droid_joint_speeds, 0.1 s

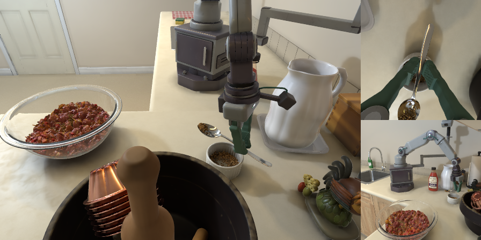R joints -43 62 78 15 36 112, 360 383 90, -3 18 -98, 99 16 0, 7. Camera 732 530 432, -60 -54 -59, -67 74 1

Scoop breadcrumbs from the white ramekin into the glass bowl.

[0.32, -0.49, 0.88, 0.21, -0.31, -0.55, 1.00]
